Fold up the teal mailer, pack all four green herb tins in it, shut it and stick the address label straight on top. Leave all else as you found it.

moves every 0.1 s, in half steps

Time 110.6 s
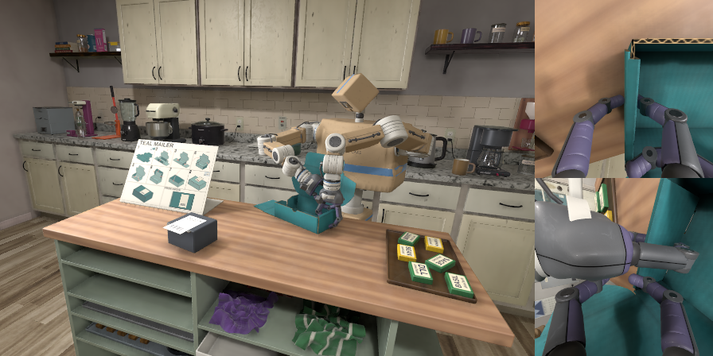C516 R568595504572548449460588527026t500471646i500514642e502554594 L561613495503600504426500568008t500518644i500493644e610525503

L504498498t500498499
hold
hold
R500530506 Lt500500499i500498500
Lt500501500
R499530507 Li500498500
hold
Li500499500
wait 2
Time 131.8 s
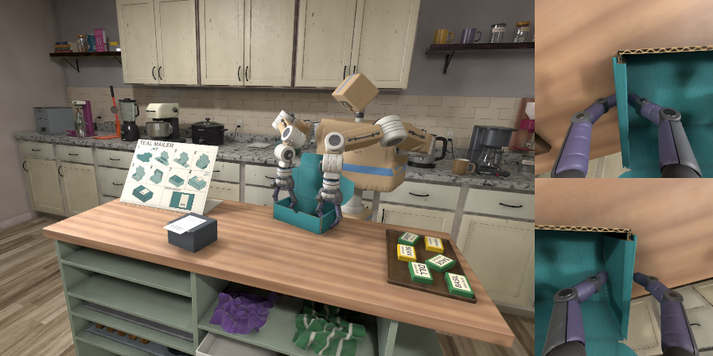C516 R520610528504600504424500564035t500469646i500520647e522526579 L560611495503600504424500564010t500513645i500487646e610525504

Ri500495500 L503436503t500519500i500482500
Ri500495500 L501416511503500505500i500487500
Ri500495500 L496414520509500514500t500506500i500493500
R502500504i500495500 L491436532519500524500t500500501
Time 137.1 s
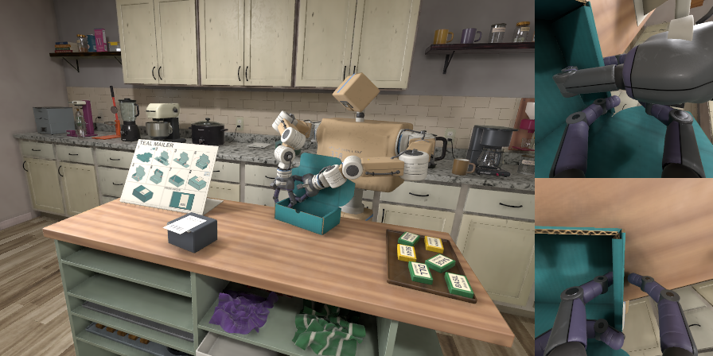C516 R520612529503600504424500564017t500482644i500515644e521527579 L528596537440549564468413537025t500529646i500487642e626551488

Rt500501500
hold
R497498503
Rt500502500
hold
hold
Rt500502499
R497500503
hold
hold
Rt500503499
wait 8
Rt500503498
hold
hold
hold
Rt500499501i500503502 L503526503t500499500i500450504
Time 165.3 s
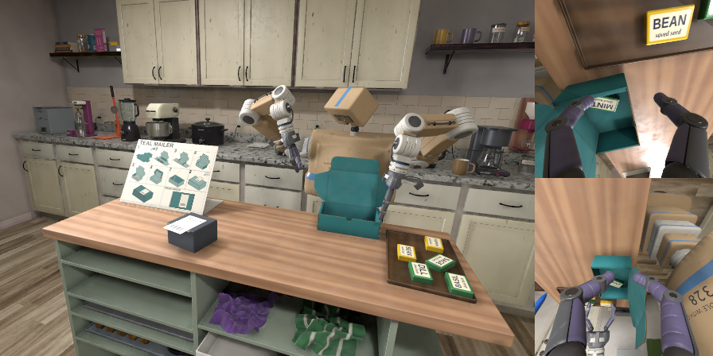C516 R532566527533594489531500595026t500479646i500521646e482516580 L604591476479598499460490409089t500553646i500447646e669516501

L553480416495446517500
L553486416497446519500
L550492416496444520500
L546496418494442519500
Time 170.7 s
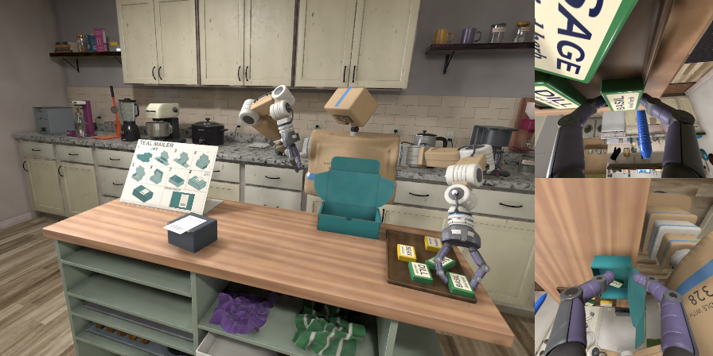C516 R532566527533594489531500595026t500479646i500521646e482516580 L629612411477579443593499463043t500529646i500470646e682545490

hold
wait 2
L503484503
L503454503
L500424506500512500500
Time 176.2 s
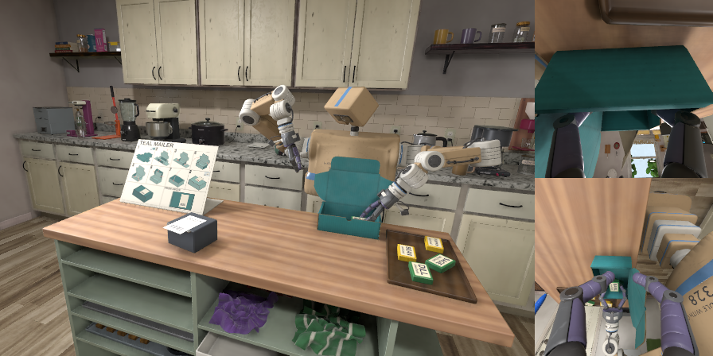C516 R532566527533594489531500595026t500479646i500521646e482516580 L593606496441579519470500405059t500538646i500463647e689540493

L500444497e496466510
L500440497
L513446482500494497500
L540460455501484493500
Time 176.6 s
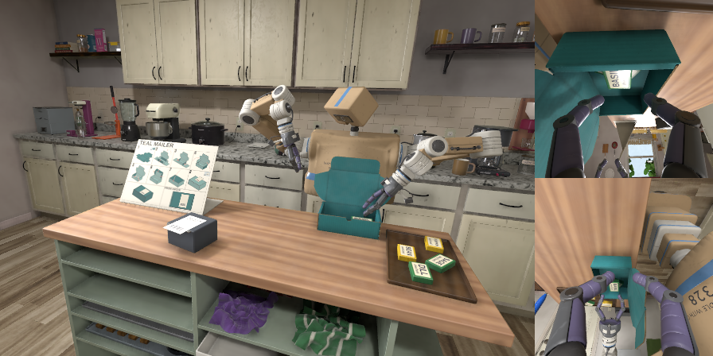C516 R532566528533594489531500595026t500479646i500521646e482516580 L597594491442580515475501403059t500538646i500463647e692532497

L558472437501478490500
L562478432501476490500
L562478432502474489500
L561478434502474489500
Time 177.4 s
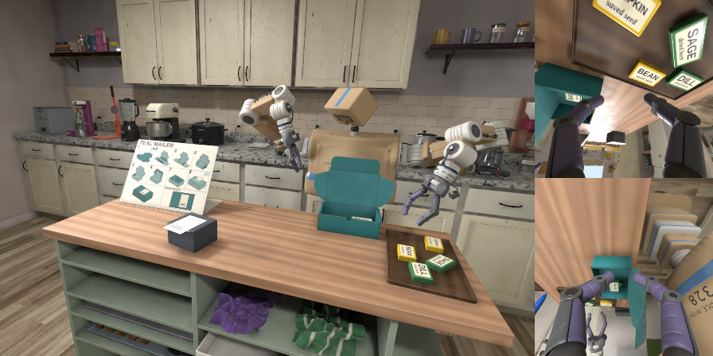C516 R533566527533594489531500595026t500479646i500521646e482516580 L622589461454589497516504401059t500538646i500463647e697526501

L543512424502462483500
L540520421500460482500
L538524421500460482500
L535526421500460482500
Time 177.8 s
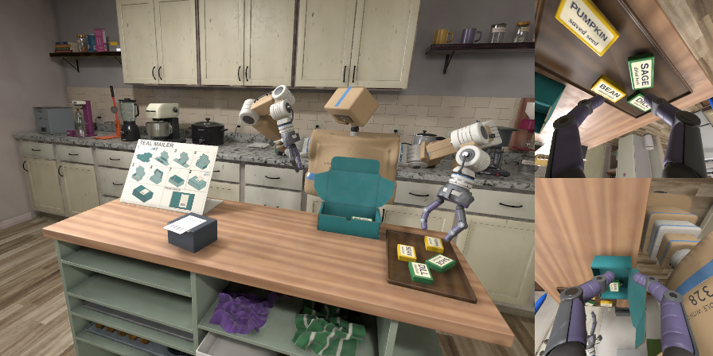C516 R533566527533594489531500595026t500479646i500521646e482516580 L631593443468594487544503410059t500538646i500463647e688526498

L527520436499468486500
L511510472498484493500
hold
hold
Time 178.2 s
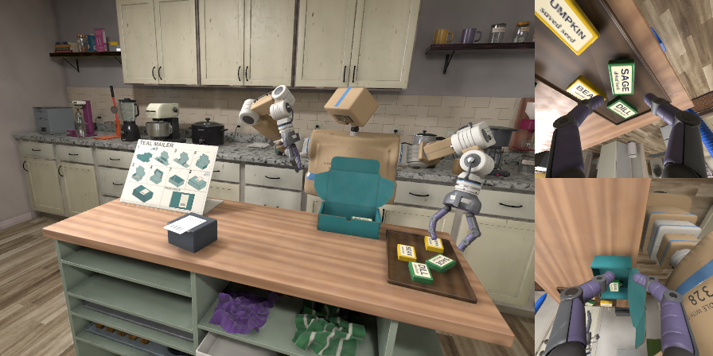C516 R532566527533594489531500595026t500479646i500521646e482516580 L634596436474595484554500416059t500538646i500463647e680527496

hold
L500498503
hold
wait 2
L496524502t500501500
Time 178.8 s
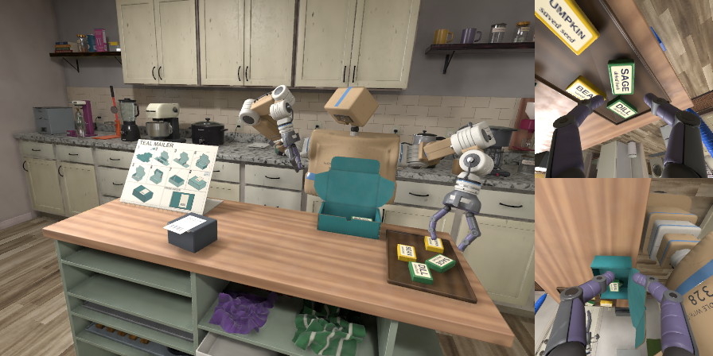C516 R532566527533594489531500595026t500479646i500521646e482516580 L633596436474595483554500416059t500538646i500463647e680527496

L492550501
L491556498
L494552498
L497542500
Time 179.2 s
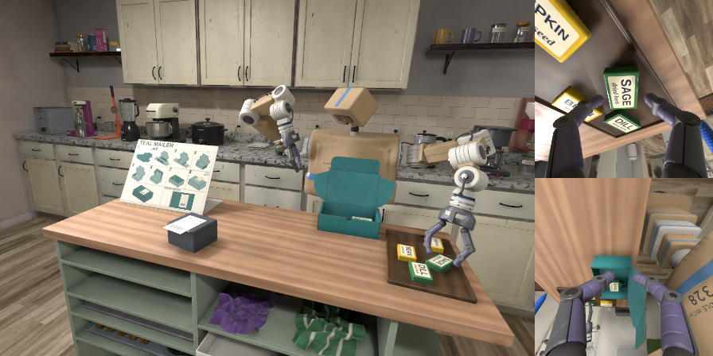C516 R532566527533594489531500595026t500479646i500521646e482516580 L632609435474595484554500416060t500539646i500463647e680533493

L500534503
L500516503
L500502503
Li500499500
hold
Lt500495500i500505500
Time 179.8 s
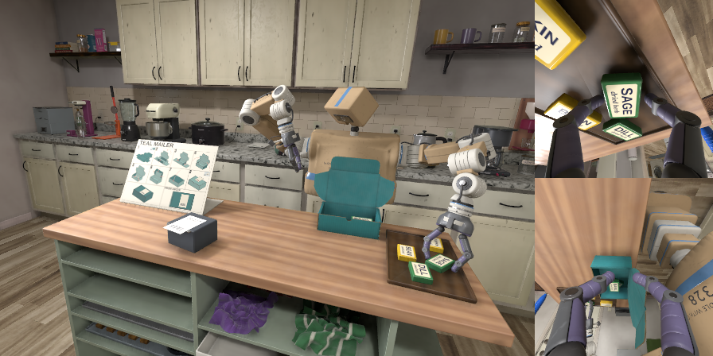C516 R532566527533594489531500595026t500479646i500521646e482516580 L631612435474595483554500416059t500539646i500463646e681536492

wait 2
Lt500496500i500505500
Lt500496500i500505500
Lt500496500i500505500
Lt500500501i500501500
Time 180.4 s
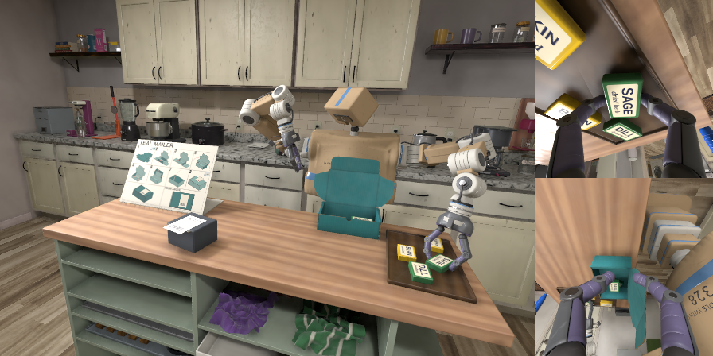C516 R532566527533594489531500595026t500479646i500521646e482516580 L631612435474595483554500416048t500532646i500468647e681536492

Lt500492498i500513497
Lt500484496i500525493
Lt500478493i500533489
Li500531489
Lt500477492i500532488
hold
Lt500477493
L500492503
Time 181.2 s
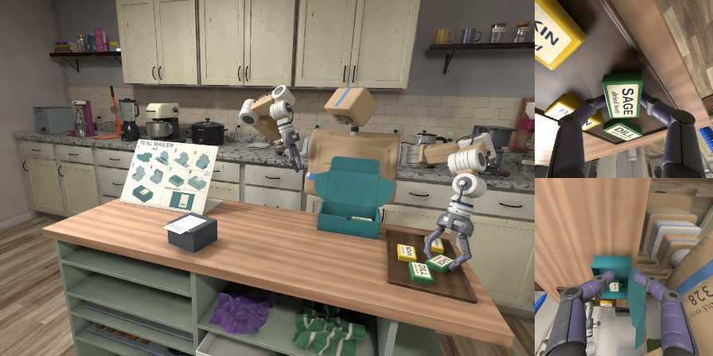C516 R532566527533594489531500595026t500479646i500521646e482516580 L631612435474595483554500416043t500530645i500470646e681536492

L500466503
L500436503500502500500
L498414511500516500500
L491404522500530500500
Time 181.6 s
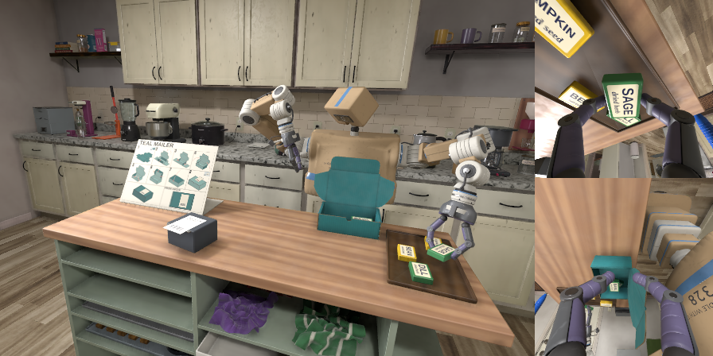C516 R533566527533594489531500595026t500479646i500521646e482516580 L631601436473595485549500413043t500530645i500470646e679530495

L480424549500536500500e489450522
L468450579501538499500
L463468593501536499500
L456480595500534500500
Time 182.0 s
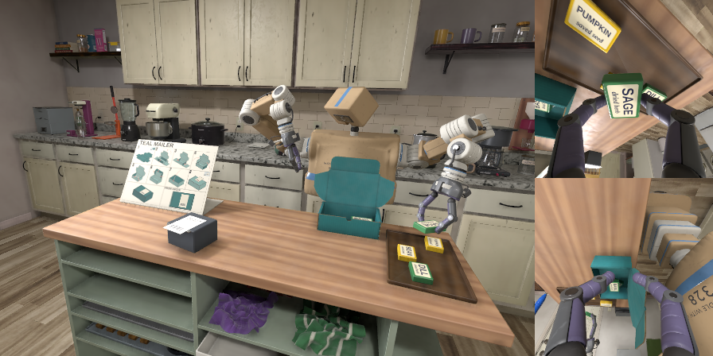C516 R532566528533594489531500595026t500479646i500521646e482516580 L625588450471595492524499403043t500530645i500470646e681520500

L446488594501530501500
L439494590503528500500
L430498582503526500500
L424502577501522501500
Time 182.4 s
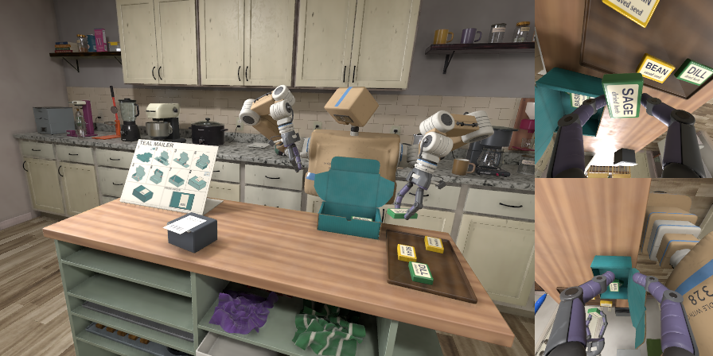C516 R532566527533594489531500595026t500479646i500521646e482516580 L612587470470595499503500400043t500530645i500470646e680518500

L420504573501520501500e450496496
L418504572501520501500e440494498
L419504567501518501500e436498500
L421506566501518501500e432502501
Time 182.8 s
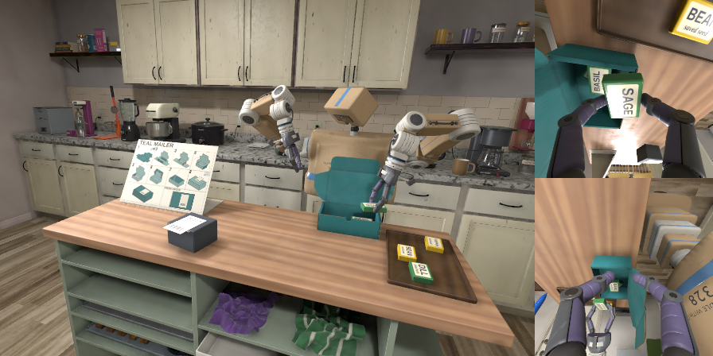C516 R532566527533594489531500595026t500479646i500521646e482516580 L594588485470595504488500401043t500530645i500470646e668517500

L419506567499518501500e428502506
L419508567499518501500e424504510
L425516564501518501500e426510512
L435524555501518501500
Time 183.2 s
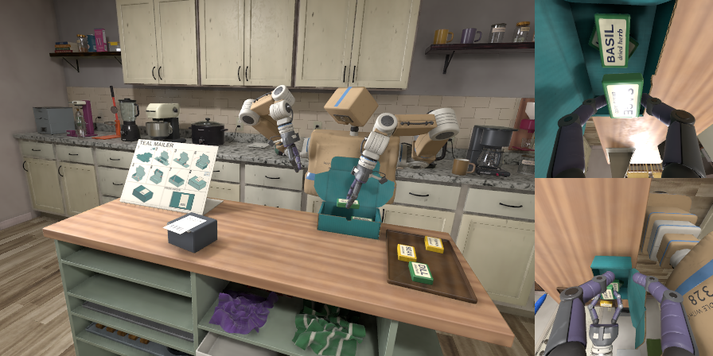C516 R532566528533594489531500595026t500479646i500521646e482516580 L576591499471595508475500403043t500530645i500470646e651518503

L464516532500512503500
hold
L504498501
hold
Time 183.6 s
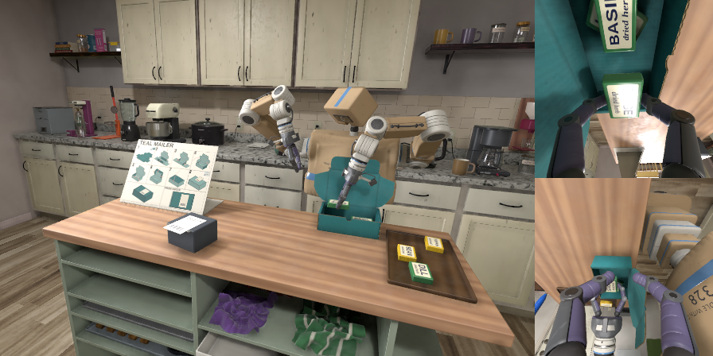C516 R532566527533594489531500595026t500479646i500521646e483516580 L571594503471595509470500405043t500530645i500470646e647519503

hold
hold
L503496500
L506496500
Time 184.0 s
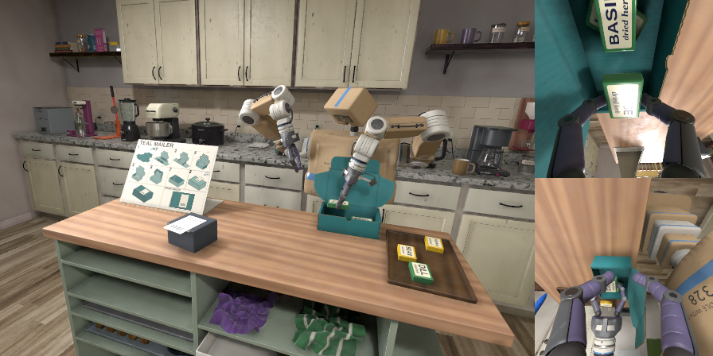C516 R532566528533594489531500595026t500479646i500521646e482516580 L571594503471595509470500405043t500530645i500470646e647519503

hold
hold
hold
L503528503
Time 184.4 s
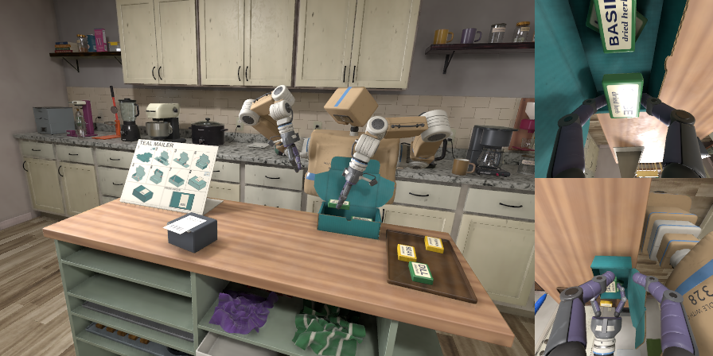C516 R532566528533594489531500595026t500479646i500521646e482516580 L571593503471595509470500405043t500530645i500470646e647519503

L503560505
L505570507
L505566507
L504552504
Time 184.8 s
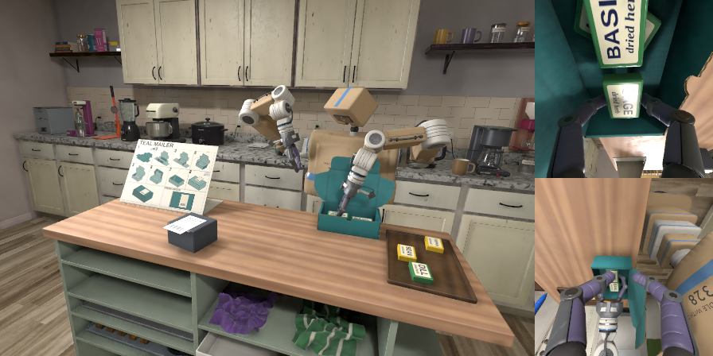C516 R532566527533594489531500595026t500479646i500521646e482516580 L571608504471595509470500405043t500530645i500470646e646527499

L503536503
L503516503
hold
hold
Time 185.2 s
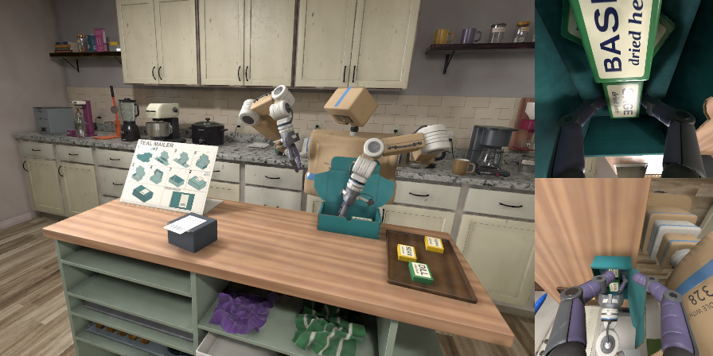C516 R532566528533594489531500595026t500479646i500521646e482516580 L571613504471595509470500405043t500530645i500470646e646530498

Lt500483495i500525493
Lt500494499i500509499
Lt500501500i500499500
Lt500503500i500497500
Lt500504500i500495500
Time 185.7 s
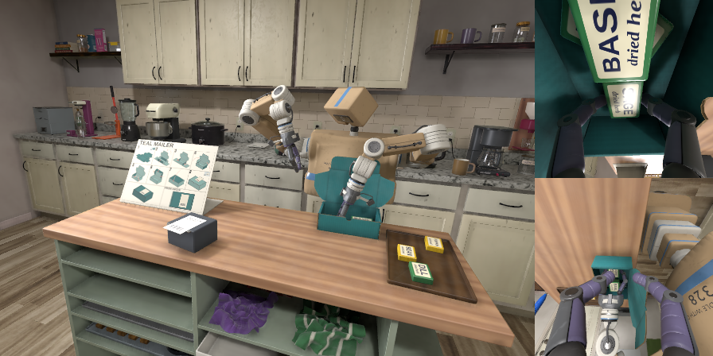C516 R532566527533594489531500595026t500479646i500521646e482516580 L571613504471595509470500405049t500533646i500468646e646530498

Lt500506500i500494500
Lt500506500i500494500
Lt500505500i500494500
L501492501t500503500
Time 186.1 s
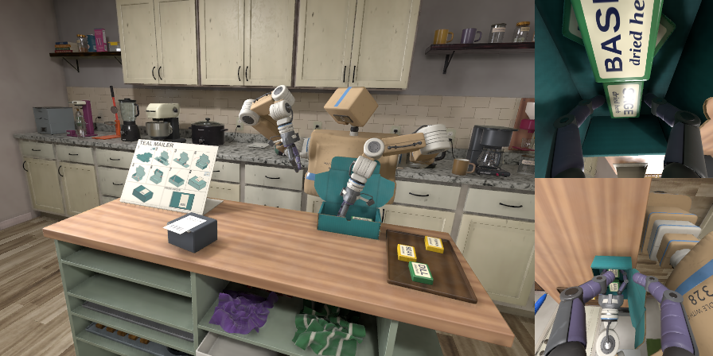C516 R532566528533594489531500595026t500479646i500521646e482516580 L571613504471595509470500405059t500538646i500463646e646530498

L501464499
L501432496i500500501
L500416494t500499500i500502500
L504420490500498500500t500498500
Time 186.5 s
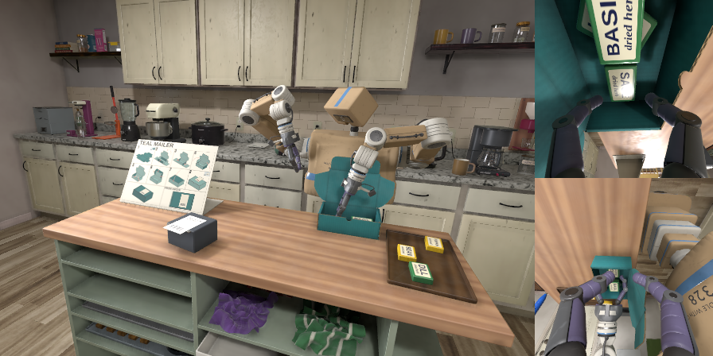C516 R532566528533594489531500595026t500479646i500521646e482516580 L571601503470595509470500405062t500540646i500461647e647524500

L529444467500486500500e529468510
L556470443499474501500i500501500
L568482432497468503500
L568484432499468504500
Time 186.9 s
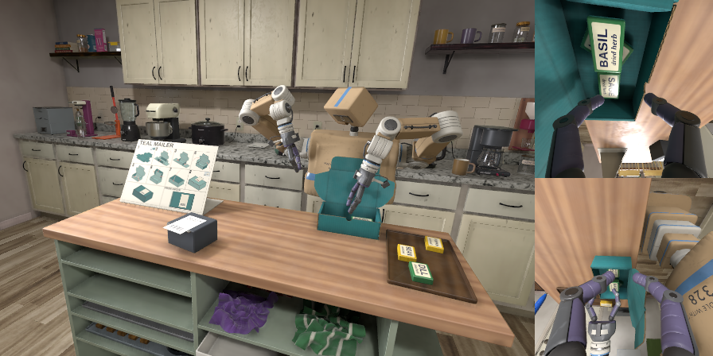C516 R532566527533594489531500595026t500479646i500521646e483516580 L580593492468595503486499401059t500538646i500463646e657520500

L568484432499468504500
L567484433497468503500
L567484433497468503500
L564484434497468503500
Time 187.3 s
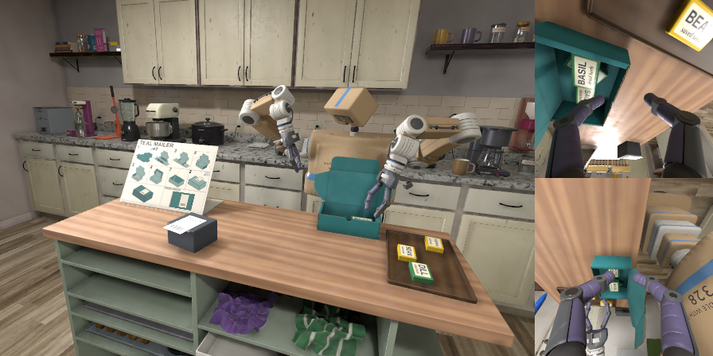C516 R532566527533594489531500595026t500479646i500521646e482516580 L595590476465594494510498401059t500538646i500463646e671520498

L565484429497464503500
L561488425497460503500
L548496422496454504500e515506498
L537504418496448504500e501508496
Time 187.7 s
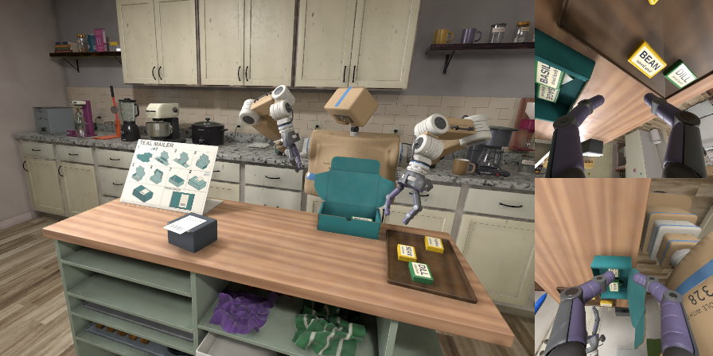C516 R532566527533594489531500595026t500479646i500521646e482516580 L607588459466592482540497408059t500538646i500463646e679522498

L526510419495444506500e485514490
L516516418495440506500e469518486
L505520422495438506500
L499524422495438506500
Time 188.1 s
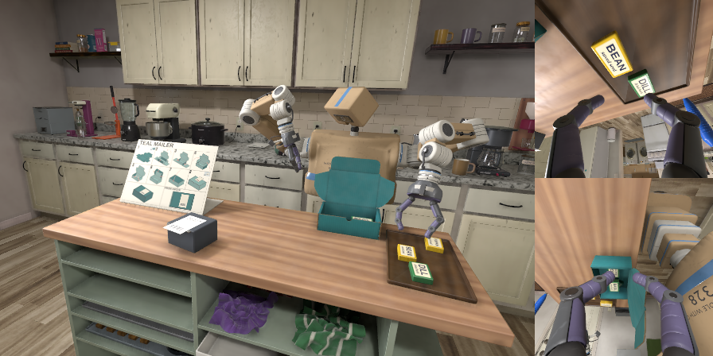C516 R532566527533594489531500595026t500479646i500521646e482516580 L611592440474590467576498435059t500538646i500463646e674525496

L497524425495440506500
L497522431493442507500
L497512458496464504500
hold
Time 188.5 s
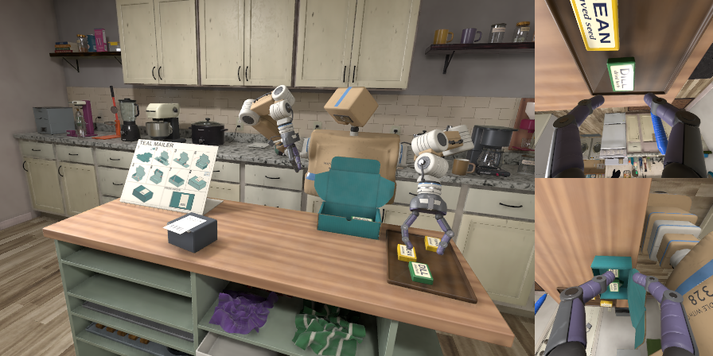C516 R532566527533594489531500595026t500479646i500521646e482516580 L611596426485589457595500468059t500538646i500463646e661530494

L500496503497500500500
L502496504497500500500
hold
L499502501t500501500i500499500
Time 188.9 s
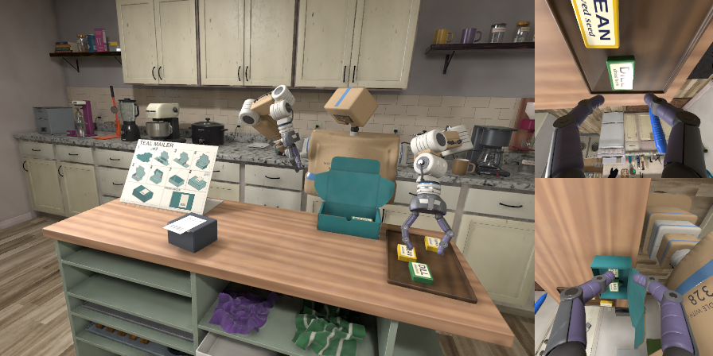C516 R532566528533594489531500595026t500479646i500521646e482516580 L611596426485588456595500468059t500538646i500463646e661530494

L500524494
L498546487
L499552486
L498550490
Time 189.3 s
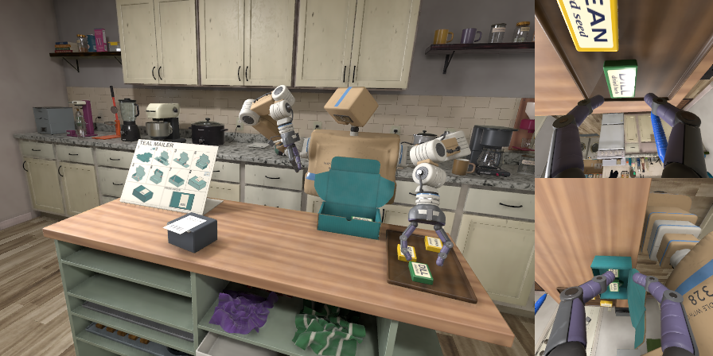C516 R532566527533594489531500595026t500479646i500521646e482516580 L610605423485588456595500468060t500539646i500462646e659536492

L501542496
L501532501
L502516504
L503504503
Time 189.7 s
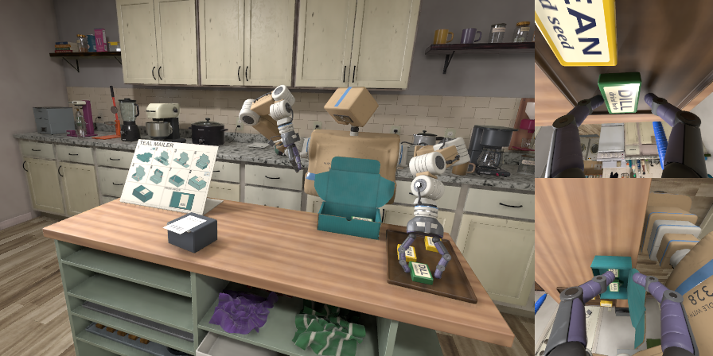C516 R532566527533594489531500595026t500479646i500521646e482516580 L610612422485588455595500468060t500539646i500462646e659540491

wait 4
L502496504
hold
hold
hold
Lt500495500i500505500
hold
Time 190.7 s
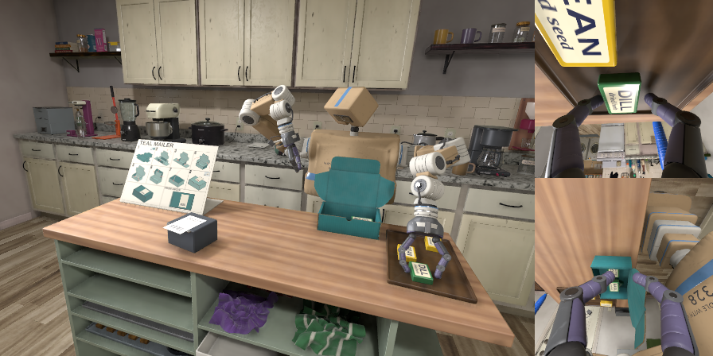C516 R532566527533594489531500595026t500479646i500521646e482516580 L610612422485588455595500468059t500538646i500463646e659540491

Lt500495500i500505500
Lt500495500i500505500
Lt500495500i500505500
Lt500495500i500505500
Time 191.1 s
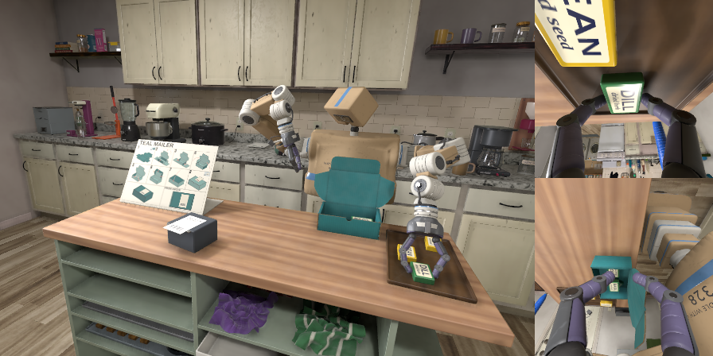C516 R532566527533594489531500595026t500479646i500521646e482516580 L610612422485588455595500468047t500532646i500468647e659540491

Lt500496499i500507499
Lt500488497i500519495
Lt500480494i500530490
Lt500478493i500532488
Lt500477493i500533488
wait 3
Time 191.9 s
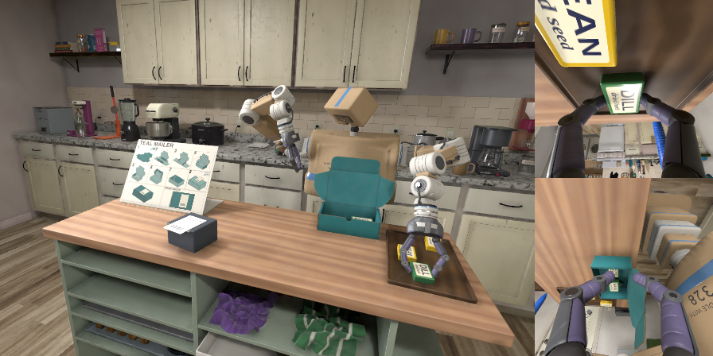C516 R532566527533594489531500595026t500479646i500521646e482516580 L610612422485588455595500468043t500530646i500470646e659540491

L503480503
L503452503
L503424508500514500500
L504406517500538500500e522446514
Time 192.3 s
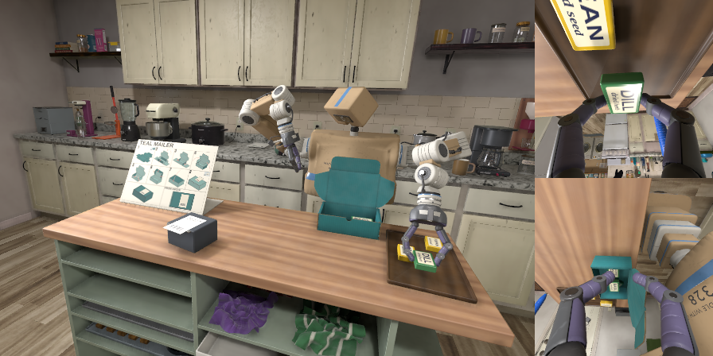C516 R532566527533594489531500595026t500479646i500521646e482516580 L610601423482588457592500460043t500530646i500470646e660535492

L505412537500554500500
L507436570500562500500
L506464593501560501500
L502476603503558500500
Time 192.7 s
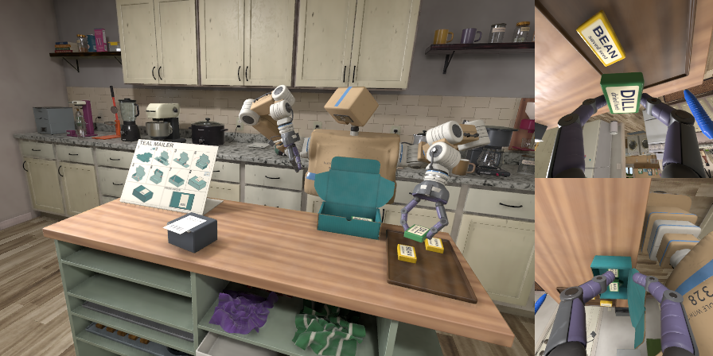C516 R532566528533594489531500595026t500479646i500521646e482516580 L611588439465588468566499425043t500530646i500470646e676526496

L492486605503556500500
L481490606503554500500e536490513
L468494603503548500500
L454500601501546499500
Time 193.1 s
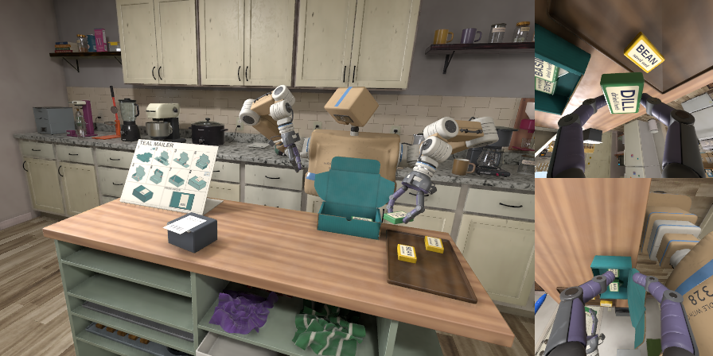C516 R532566527533594489531500595026t500479646i500521646e482516580 L605587462456588484533499405043t500530646i500470646e685523499

L443502591500542500500
L436506588501538501500
L432506586503536500500
L432506584503534500500
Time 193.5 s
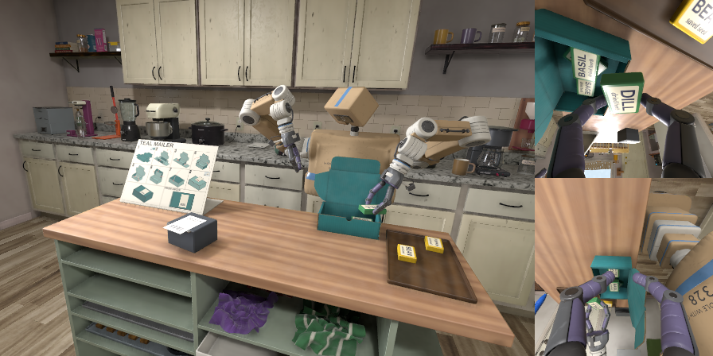C516 R532566527533594489531500595026t500479646i500521646e482516580 L591588481454589497504499400043t500530646i500470646e678522498

L431506581501534501500e442496497
L430506582501534501500e438494501
L434510578500534500500
L439522572500536500500
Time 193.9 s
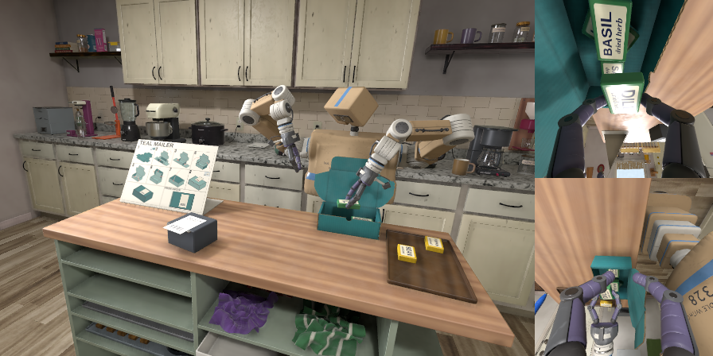C516 R532566528533594489531500595026t500479646i500521646e482516580 L575591498455589510478500402043t500530646i500470646e664521498

L459522552501528501500
L483510525
hold
L504496501
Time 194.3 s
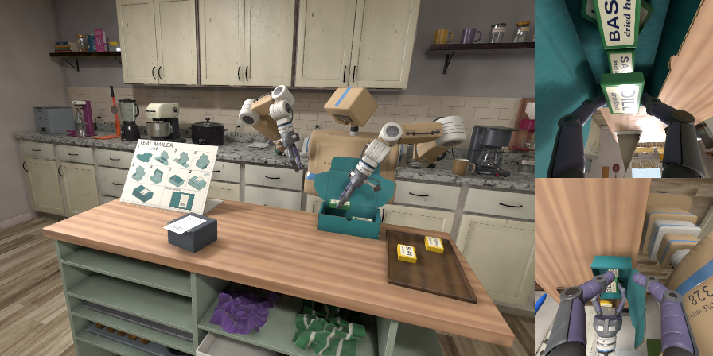C516 R532566527533594489531500595026t500479646i500521646e482516580 L571594503456589514470500405043t500530646i500470646e658523498

hold
hold
hold
L501498499
hold
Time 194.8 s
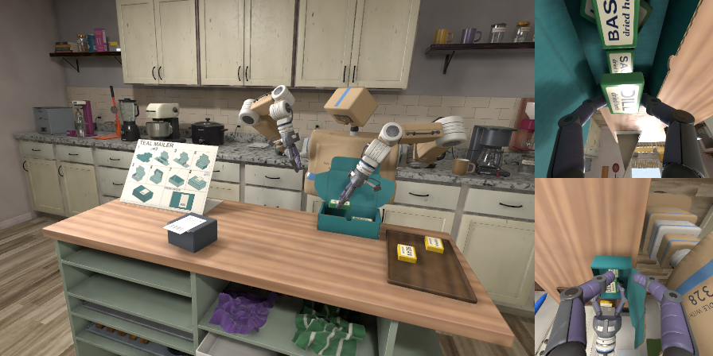C516 R532566528533594489531500595026t500479646i500521646e482516580 L571593503456589515470500405043t500530646i500470646e658523498

hold
hold
L504522504
L505546507
L503554505
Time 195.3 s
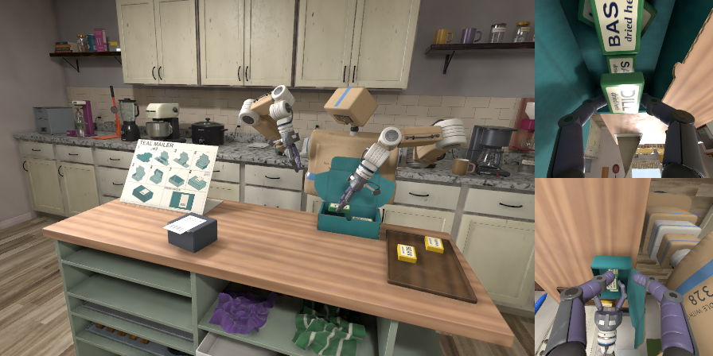C516 R532566528533594489531500595026t500479646i500521646e482516580 L571599503456589515470501405043t500530646i500470646e658526496

L504548504
L504536504
L503524503
L503512503
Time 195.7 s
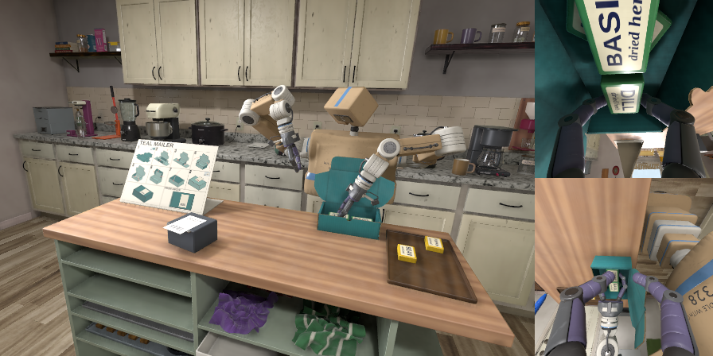C516 R532566527533594489531500595026t500479646i500521646e482516580 L572608504456589515470501405043t500530646i500470646e657532494

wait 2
Lt500483495i500526492
Lt500494499i500509498
Lt500501500i500499500
Lt500503500i500497500
Lt500505500i500496500
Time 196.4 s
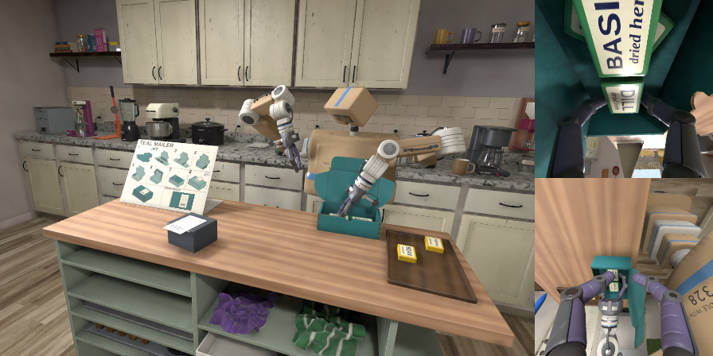C516 R532566527533594489531500595026t500479646i500521646e482516580 L572608504456589514470500405048t500532646i500468646e657532494

Lt500506500i500494500
Li500496500
Lt500502500
L501494501
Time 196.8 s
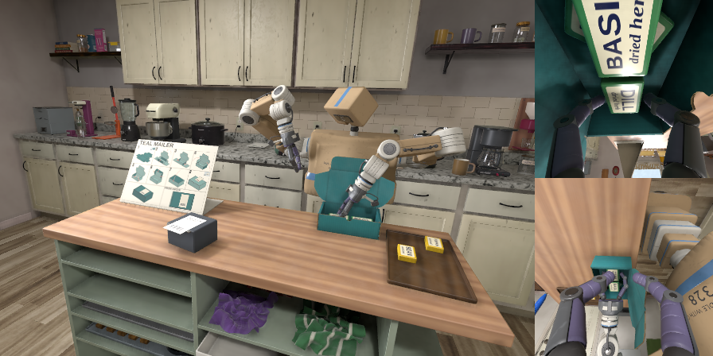C516 R532566527533594489531500595026t500479646i500521646e482516580 L572608504456589514470500405058t500537646i500463646e657532494

L501472499
L501450496
L500440494
L500442494
